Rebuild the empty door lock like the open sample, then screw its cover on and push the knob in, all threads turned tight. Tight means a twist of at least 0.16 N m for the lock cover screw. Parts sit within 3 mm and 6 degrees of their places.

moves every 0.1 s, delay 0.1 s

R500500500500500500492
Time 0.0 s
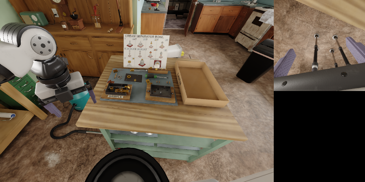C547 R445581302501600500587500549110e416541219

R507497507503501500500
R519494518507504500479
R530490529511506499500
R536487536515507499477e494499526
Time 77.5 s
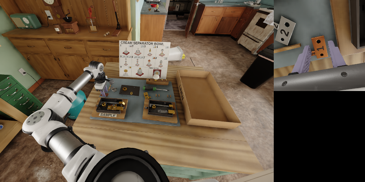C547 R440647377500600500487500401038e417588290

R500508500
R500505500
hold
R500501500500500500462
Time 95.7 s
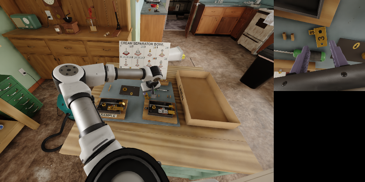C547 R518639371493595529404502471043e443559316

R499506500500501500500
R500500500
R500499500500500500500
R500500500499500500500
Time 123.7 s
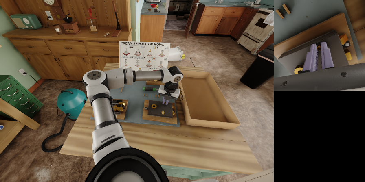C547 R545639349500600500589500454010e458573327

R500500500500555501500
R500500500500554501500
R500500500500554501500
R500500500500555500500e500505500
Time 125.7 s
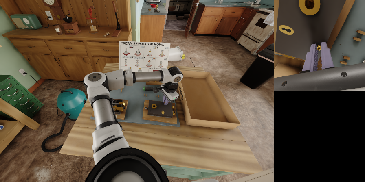C547 R545639349500600500461500592010e457575327

hold
R500501500500500500510
R500501500500500500504
R500501500500497500500
R500500500500478500500
R500500500500458500500
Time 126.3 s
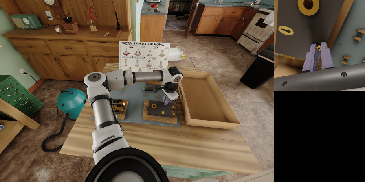C547 R545639349500600500461500592011e457575327

R500500500500450499500
R500500500500448499500
R500500500500448499500
R500500500500448499500
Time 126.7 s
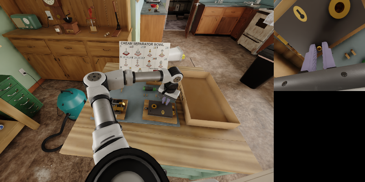C547 R545639349500600500412500547014e457575327

R500500500500448500500
R500500500500447500500
R500499500500447499500e500503500
R500499500500448499500
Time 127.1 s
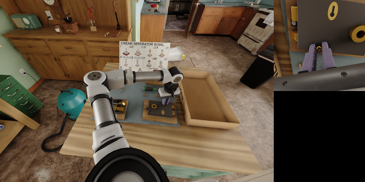C547 R545639349500600500404500472014e458574327

R500500500500448499500
R500501500500448499500
R500500500500448499500
R500500500500448500500
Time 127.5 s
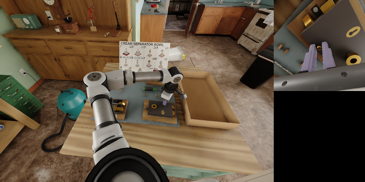C547 R545639349500600501451501413014e457575327

R500500500500448500500
R500500500500448499500
R500499500500447499500
R500499500500447499500
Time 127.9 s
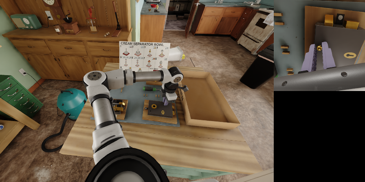C547 R545639349500600500526500403014e457574327

R500500500500448500500
R500500500500448500500
R500500500500448499500
R500500500500448499500e500503500
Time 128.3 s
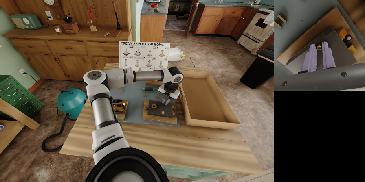C547 R545639349499600500586501450014e458573327

R500500500500448500500
R500500500500448500500
R500500500500447500500
R500500500500447499500
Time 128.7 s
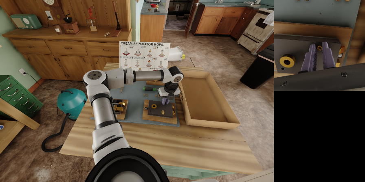C547 R545639349500600500597500524014e458573327

R500500500500448499500
R500500500500448500500
R500500500500448500500
R500500500500451500500
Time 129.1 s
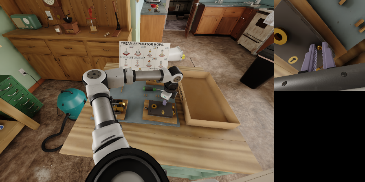C547 R545639349500600500552500585014e458572327

R499500500500469500500
hold
hold
R500500500500500500487
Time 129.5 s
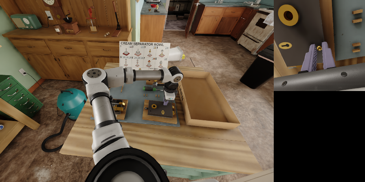C547 R545639349500600500508500600014e458571327

hold
hold
hold
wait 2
R500500500500522500500
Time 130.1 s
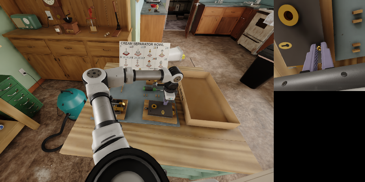C547 R545639349500600500508500600010e458571327

R500500500500543500500e500505500
R500500500500552500500
R500500500500552500500
R500500499500552500500
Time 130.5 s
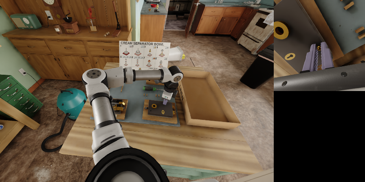C547 R545638349500600500555500584010e458571326

R500500499500552501500
R500500499500553501500
R500500499499553501500
R500500499499552500500e499505500
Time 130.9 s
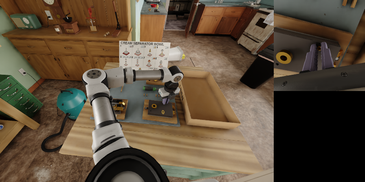C547 R545638349500600500598500521010e458571327

R500500499499552500500
R500500499500553501500
R499500499500553501500
R499500499499552501500
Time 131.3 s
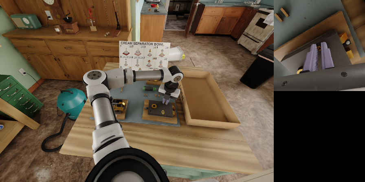C547 R545638349500600500585500447010e458573327

R499500499499552501500
R499500499499553500500e500504500
R499500499500553500500
R499500500500552501500
